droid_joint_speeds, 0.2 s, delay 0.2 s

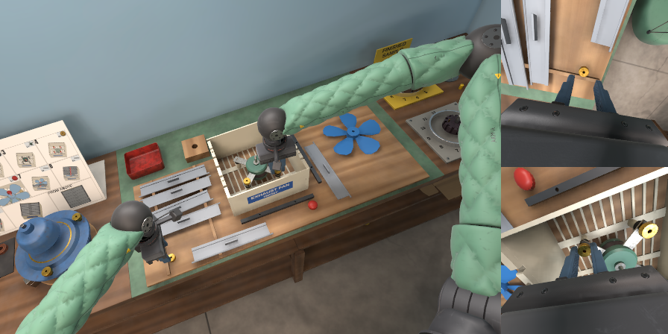R joints -45 122 42 119 -74 73 -96, 659 -355 79, 0 -1 -100, 58 81 -1, 23. L joints 108 34 -106 106 -77 80 -50, 739 60 82, 0 0 -100, -87 49 0, 37. Torso joints 461. Base. Camera 289 65 879, 45 -38 -81, -75 -65 -11

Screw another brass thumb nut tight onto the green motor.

[0.14, 0.10, -0.21, 0.00, 0.08, -0.15, 2.05, 1.00, -0.01, 0.00, 0.00, 0.00, -0.01, -0.01, 0.00, 0.66, 0.006, 0.000, 0.000, 0.00]
